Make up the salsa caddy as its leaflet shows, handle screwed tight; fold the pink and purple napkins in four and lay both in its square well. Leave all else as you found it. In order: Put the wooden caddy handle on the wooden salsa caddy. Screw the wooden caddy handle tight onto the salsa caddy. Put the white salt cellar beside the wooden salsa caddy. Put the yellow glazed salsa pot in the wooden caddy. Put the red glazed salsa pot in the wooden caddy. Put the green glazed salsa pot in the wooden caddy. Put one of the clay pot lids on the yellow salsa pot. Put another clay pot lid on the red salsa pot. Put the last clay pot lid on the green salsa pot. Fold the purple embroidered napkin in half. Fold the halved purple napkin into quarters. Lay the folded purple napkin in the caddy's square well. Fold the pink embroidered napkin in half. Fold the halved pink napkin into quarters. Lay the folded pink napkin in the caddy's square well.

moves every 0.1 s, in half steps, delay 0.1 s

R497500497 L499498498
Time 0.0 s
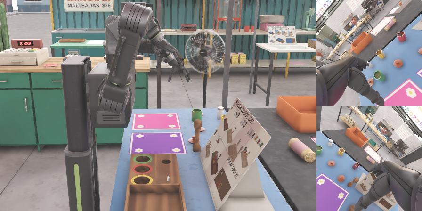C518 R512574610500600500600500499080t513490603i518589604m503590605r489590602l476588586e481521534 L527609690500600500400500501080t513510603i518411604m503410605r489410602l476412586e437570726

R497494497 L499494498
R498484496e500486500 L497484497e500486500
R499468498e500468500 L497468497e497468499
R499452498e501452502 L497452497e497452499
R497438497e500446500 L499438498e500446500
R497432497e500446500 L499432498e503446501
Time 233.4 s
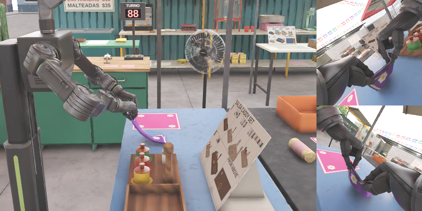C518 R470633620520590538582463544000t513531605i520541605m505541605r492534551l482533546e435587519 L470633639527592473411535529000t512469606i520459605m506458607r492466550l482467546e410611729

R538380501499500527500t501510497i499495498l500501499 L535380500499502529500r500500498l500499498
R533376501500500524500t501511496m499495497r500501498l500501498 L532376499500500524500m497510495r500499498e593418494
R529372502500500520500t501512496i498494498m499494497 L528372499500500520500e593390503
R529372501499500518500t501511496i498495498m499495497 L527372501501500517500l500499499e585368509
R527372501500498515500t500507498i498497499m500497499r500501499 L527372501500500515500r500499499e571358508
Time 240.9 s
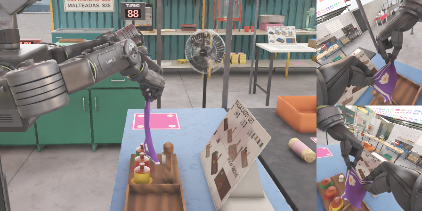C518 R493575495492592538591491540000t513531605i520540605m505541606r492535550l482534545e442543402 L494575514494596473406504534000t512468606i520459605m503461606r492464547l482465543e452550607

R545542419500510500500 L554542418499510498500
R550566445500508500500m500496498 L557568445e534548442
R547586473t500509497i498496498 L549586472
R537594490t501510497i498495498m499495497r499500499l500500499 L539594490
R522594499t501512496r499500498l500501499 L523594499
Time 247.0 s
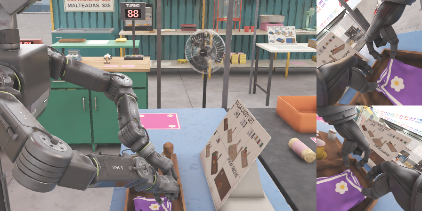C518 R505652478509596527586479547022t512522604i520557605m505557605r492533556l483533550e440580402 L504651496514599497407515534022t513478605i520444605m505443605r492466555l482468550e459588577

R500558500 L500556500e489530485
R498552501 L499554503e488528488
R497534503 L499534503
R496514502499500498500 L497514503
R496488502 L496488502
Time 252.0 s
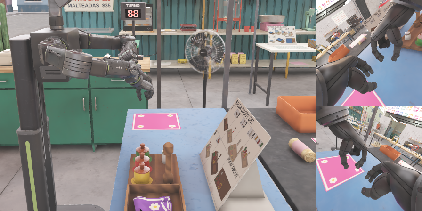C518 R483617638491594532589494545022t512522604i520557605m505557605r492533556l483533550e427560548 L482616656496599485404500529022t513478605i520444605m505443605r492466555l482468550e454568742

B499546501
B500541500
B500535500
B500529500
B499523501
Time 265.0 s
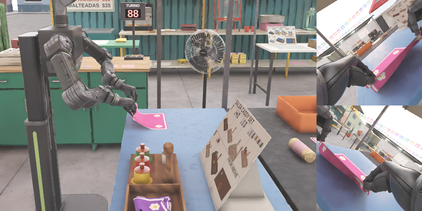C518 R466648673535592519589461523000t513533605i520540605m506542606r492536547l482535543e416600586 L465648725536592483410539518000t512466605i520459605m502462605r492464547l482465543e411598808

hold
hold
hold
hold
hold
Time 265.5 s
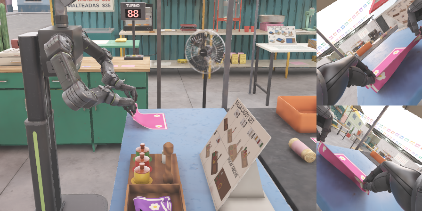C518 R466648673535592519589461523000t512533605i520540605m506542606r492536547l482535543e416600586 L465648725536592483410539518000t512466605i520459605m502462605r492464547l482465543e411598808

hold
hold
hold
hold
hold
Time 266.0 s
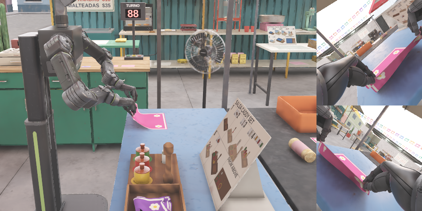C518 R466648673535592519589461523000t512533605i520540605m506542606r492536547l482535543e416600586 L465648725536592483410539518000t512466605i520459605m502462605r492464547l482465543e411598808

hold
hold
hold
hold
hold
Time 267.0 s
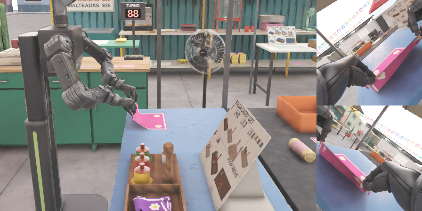C518 R466648673535592519589461523000t513533605i520540605m506542606r492536547l482535543e416600586 L465648725536592483410539518000t512466605i520459605m502462605r492464547l482465543e411598808

hold
hold
hold
hold
hold
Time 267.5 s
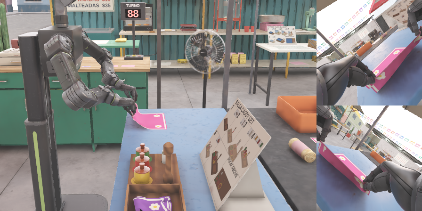C518 R466648673535592519589461523000t513533605i520540605m506542606r492536547l482535543e416600586 L465648725536592483410539518000t512466605i520459605m502462605r492464547l482465543e411598808

hold
hold
hold
hold
hold
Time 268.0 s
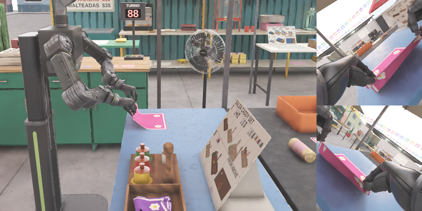C518 R466648673535592519589461523000t512533605i520540605m506542606r492536547l482535543e416600586 L465648725536592483410539518000t512466605i520459605m502462605r492464547l482465543e411598808

hold
hold
hold
hold
hold
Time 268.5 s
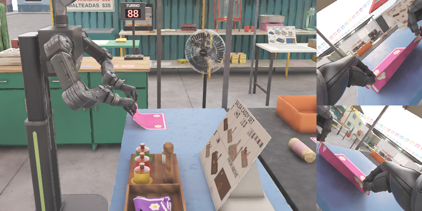C518 R466648673535592519589461523000t513533605i520540605m506542606r492536547l482535543e416600586 L465648725536592483410539518000t512466605i520459605m502462605r492464547l482465543e411598808

R513496501501500506500 L513496501499500507500
R529492501501500517500e530480504 L529494501501500517500
R551488502499500529500e549466507 L551490502499500529500
R566486502499500538500 L564490501499500538500
R575488502499500542500 L572490501499500542500
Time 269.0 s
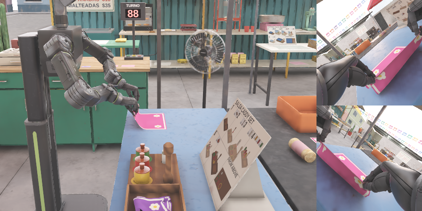C518 R470648673528594520592468523000t513533605i520540605m506542606r492536547l482535543e420598587 L469648725529594484407532518000t512466605i520459605m502462605r492464547l482465543e414596807

R578490503499500544500 L572492501499500544500
R578496503498500545500 L575496502499500544500
R578502503499500544500 L575504502498500545500e568460466
R578512503499500544500 L576512500498500545500e569464457
R577520501499500544500 L574518500498500545500e567470449
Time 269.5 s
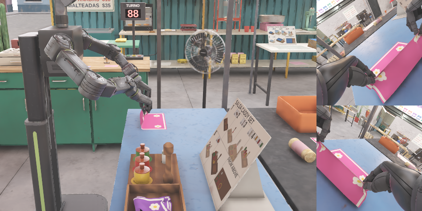C518 R485647674498598519597498523000t513533605i520541605m506541606r492536547l482535543e433590592 L484648725499599483402502518000t513466605i520459605m502462605r492464547l482465543e427588803

R572528501499500544500 L570526500499500544500
R566534502499500544500 L564532501499500542500
R562542501499500542500 L560540502499498542500
R555544502500500539500 L553544501497498538500
R545540502499500529500 L546540500499498529500
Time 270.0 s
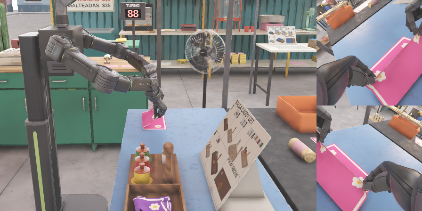C518 R500654674467593518593529523000t513533605i520541605m506541606r492536547l482535543e444587604 L498654725468593483406471518000t513466605i520459605m502462605r492464547l482465543e440585791

R533532501 L532532499498500516500
R518520501 L520518500501500506500
R506508499500502500500
R500500500500502500500
hold
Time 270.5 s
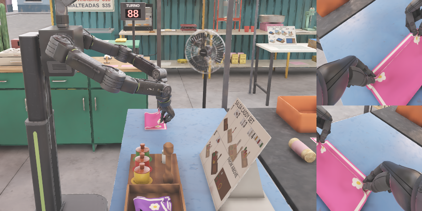C518 R506660674455587518588541523000t513533605i520541605m506541606r492536547l482535543e449590615 L504660725455588482411458518000t513466605i520459605m502462605r492464547l482465543e445588780

hold
L498500501
hold
hold
hold
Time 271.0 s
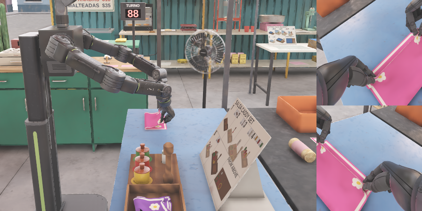C518 R506660674455587519588541523000t513533605i520541605m506541606r492536547l482535543e449590615 L504660725456588482411459517000t513466605i520459605m502462605r492464547l482465543e445588780

hold
hold
hold
L496498500
R495498498t501510496i499497499m499498498r500500501l500500501 L494496501t501491496i499502499m502502498r500500501l500500501
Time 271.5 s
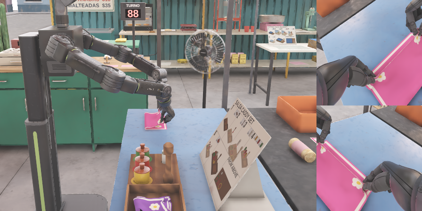C518 R506660674455587519588541523000t513533605i520541605m506541606r492536547l482535543e449590615 L504660725456588482411459517000t513466605i520459605m502462605r492464547l482465543e445588780

R493496499t500499498i501509501m499507499r500498503l500499503 L492496501t500502499i500493501m503493500r500501505l500501502
R492496497t500490499i500512500m500515500r500498506l501498506 L492496501t500511499i500488500m502484500l501502505
R492496497t499488499i501514500m500515500r500499506l500499504 L492496501t499513500i501485500m502482501r500501507l500501504
R495494498t499490500i500512499 L494494501i500488499m501487500r500501504
R500484496i500507499m499503500r500500503l500500501 L502482504t500505500i500494500m500495500l500500501
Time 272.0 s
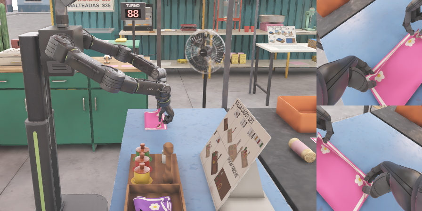C518 R506660674455587518588541523017t513524604i521553606m506555605r492534553l482533548e449590614 L503660725456588482411459517017t512476605i520447606m505445606r492466553l482467547e444588781

R508470494l500500501 L509468507t500501500i500498500r500500501l500500501
R518452492i499500500l501499502e513474501 L519450509l500500501
R520442491t500497500i500502500m500503500 L521440508t500501500i500499500m500499500l500500501e514470498
R513442494498504494500t500492500i500508500m500508500 L514434507499508498500t500507500i500493500m500493500l500500501
R498452501496512491500t500492500i500508500m500508500 L502440504501516497500t500509500i500491500m500492500
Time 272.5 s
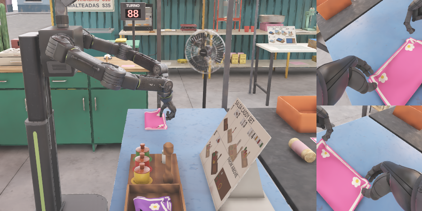C518 R508652672455587519589541522025t512520604i520558605m505559605r492534556l482533550e450586613 L506652727456588482411459517024t512479605i520442606m505442605r492466555l482467549e445585782

R487472506491520484500 L491458500502528495500l501500501
R480488509489524481500 L484478498503538492500
R477500512489528479500 L481494497502544490500
R476506515489530479500 L482500499502546488500
R474508516487530480500 L482502499502548488500
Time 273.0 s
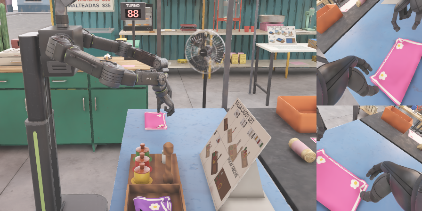C518 R507648674469593518595531506039t512513604i520565605m505565605r492534556l483533550e449582608 L505645727457590493415463537040t512487605i520434606m505435605r492466555l482467550e445581784

R474508516484530479500 L480502500500548489500
R474506516482532479500 L480502498500548489500
R477506517480534480500 L480504498499548487500
R475506517479534481500e517502539 L480504498497548488500e497502503
R477510517479534483500e523494547 L480504498497548488500
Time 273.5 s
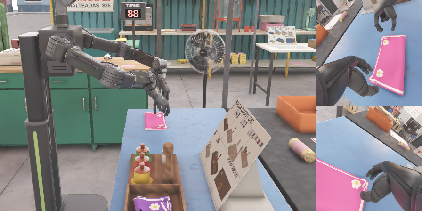C518 R502650676486598512597516481039t512513604i520565605m505565605r492534556l483533550e449585610 L502646727465594507430469564040t512487605i520434606m505435605r492466555l482467550e444582785

R478522514480530485500e525490552 L480502500495546489500
R483534512484526487500e523494553 L478502501496546491500
R488544507e518496547 L478502501496546491500
R494544502494508496500e513494536 L480502500495548489500
R496532500e508496523 L480502500493548490500
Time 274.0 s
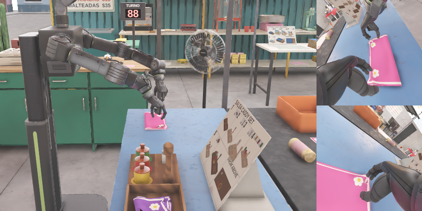C518 R500656679497600502592504462039t512513604i520565605m505565605r492534556l483533550e453584620 L498647728476596514453476585040t512487605i520434606m505435605r492466555l482467550e443583787

L480502498493548490500
L478504499492548492500
L478504501492546492500
L478502501492546492500
L478502501492546492500
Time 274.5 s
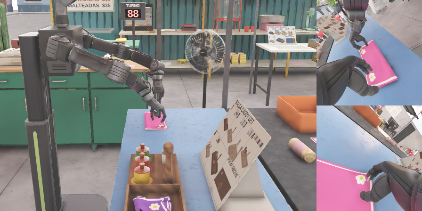C518 R499659679497600501592503462039t512513604i520565605m505565605r492534556l483533550e454583622 L495648728488598515484483597040t512487605i520434606m505435605r492466555l482467550e441585788

L480502500491548493500
L481504502489548494500
L481504502489548494500
L478504501489548494500
L478504501489546496500
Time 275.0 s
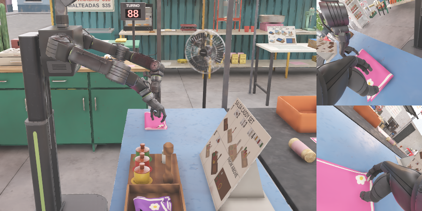C518 R499659679497600501592504462039t512513604i520565605m505565605r492534556l483533550e454583622 L491649728497599510517490598040t512487605i520434606m505435605r492466555l482467550e440587788

L481508502489546496500e510498487
L483524501490540498500e515500480
L487542501493530499500e514506477
L492552501496518500500
L496550500
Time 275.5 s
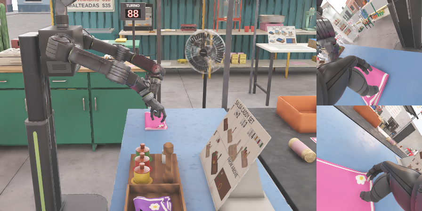C518 R499659679497600501592504462039t512513604i520565605m505565605r492534556l483533550e454583622 L488654728501600503544496590040t512487605i520434606m505435605r492466555l482467550e441588786

L497532499
L497516499
hold
hold
hold
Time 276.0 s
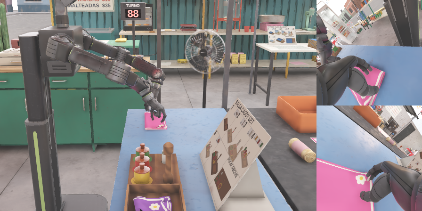C518 R499659679497600501592504462039t512513604i520565605m505565605r492534556l483533550e454583622 L488660728502600503546497589040t512487605i520434606m505435605r492466555l482467550e442591783

R501506502500506500500e504500514 L498506501
R502516506500510500500e506500524 L499516503
R505526507500514500500e505506533 L500526504
R505530507500512500500e505506533 L500530504
R502528504 L499528503
R500524500 L497524499
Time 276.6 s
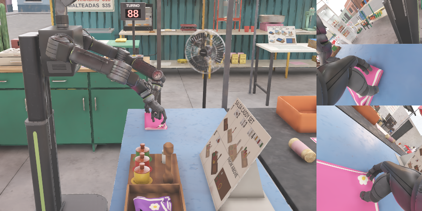C518 R500663680496600501590504456039t512513604i520565605m505565605r492534556l483533550e455584626 L489663729501600503546497589040t512487605i520434606m505435605r492466555l482467550e442592782

R499514498499502498500 L497514499
hold
hold
Lm500499500
L498504501502500499500
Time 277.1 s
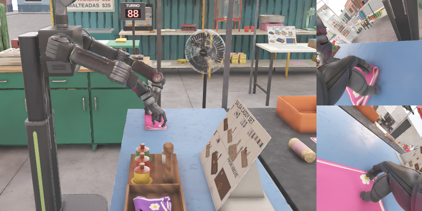C518 R501666680497600501589503454039t512513604i520565605m505565605r492534556l483533550e455585628 L488666729501600502546497589039t512487605i520435605m505435605r492466555l482467550e442594780

Rm501501500 Lm501498500
hold
Ri500501500
hold
R498502501 L496504500502498499500
R501504502501494502500m500501501 L491504500502494499500m500499501
R502504504501488502500 L481504497502488499500
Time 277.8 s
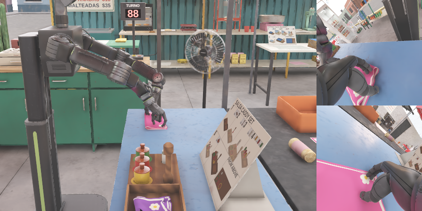C518 R501666680497600501589503454039t512513604i520565605m506566605r492534556l483533550e455585628 L488666729502600503546497589040t512487605i520435605m506434605r492466555l482467550e442594780

R504504505501480502500i500501501 L472504495502480499500i500499500
R508506508500472500500m500501501 L461504491502472499500
R509506511500464500500 L451504488500464500500i500498500
R510506513501458502500 L444504483500460500500m500498501
R509506516501456502500m500502500e501488493 L444504481500458500500e466494547
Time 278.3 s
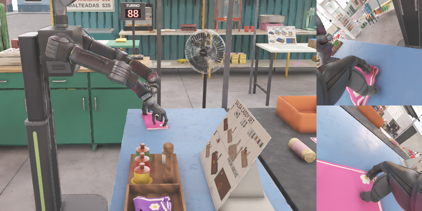C518 R502666681497600500595502468039t512513604i519565606m505565605r492534556l483533550e455584627 L483666727502600503532496595040t512487605i520435605m506435605r492466555l482467550e437594787

R509506516501456502500e502488495 L444504476501456502500e470492541
R508506518501456502500i501502500e503488497 L445504474501456502500m500498501e474492535
R507506521501456502500e504492498 L446504471501456502500e474492531
R505506522501454502500m500501501e503492501 L448504470500456500500
R505504522501454502500i501502500e503492503 L449504468498456501500m500497501
